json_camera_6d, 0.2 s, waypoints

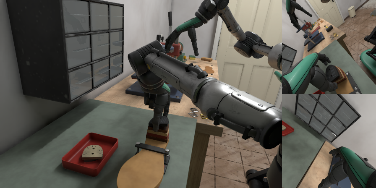R 164 -172 799, -5 93 36, -94 -16 29, 96, tips 15 -12 123, 21 106 124, 4 106 125, -13 107 122, -28 104 102. L 54 73 568, -3 93 37, -32 34 -89, 68, tips 15 -5 125, 24 -88 125, 6 -88 125, -10 -40 63, -21 -39 58. Base. Camera 400, 5 -93 -36
{"right": {"position": [0.164, -0.172, 0.799], "rotation": [-0.331, 0.330, -0.884, -0.943, -0.161, 0.293], "gripper": 0.096, "thumb": [0.015, -0.012, 0.123], "index": [0.021, 0.106, 0.124], "middle": [0.004, 0.106, 0.125], "ring": [-0.013, 0.107, 0.122], "little": [-0.028, 0.104, 0.102]}, "left": {"position": [0.054, 0.073, 0.568], "rotation": [0.948, 0.148, -0.282, -0.317, 0.341, -0.885], "gripper": 0.068, "thumb": [0.015, -0.005, 0.125], "index": [0.024, -0.088, 0.125], "middle": [0.006, -0.088, 0.125], "ring": [-0.010, -0.040, 0.063], "little": [-0.021, -0.039, 0.058]}, "base": [0.000, 0.000, 0.000]}

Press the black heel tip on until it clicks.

{"right": {"position": [0.164, -0.172, 0.799], "rotation": [-0.331, 0.330, -0.884, -0.943, -0.161, 0.293], "gripper": 0.096, "thumb": [0.015, -0.012, 0.123], "index": [0.021, 0.106, 0.124], "middle": [0.004, 0.106, 0.125], "ring": [-0.013, 0.107, 0.122], "little": [-0.028, 0.104, 0.102]}, "left": {"position": [0.053, 0.070, 0.564], "rotation": [0.948, 0.148, -0.282, -0.317, 0.341, -0.885], "gripper": 0.068, "thumb": [0.015, -0.005, 0.125], "index": [0.024, -0.088, 0.126], "middle": [0.006, -0.088, 0.126], "ring": [-0.010, -0.040, 0.064], "little": [-0.021, -0.039, 0.059]}, "base": [0.000, 0.000, 0.000]}
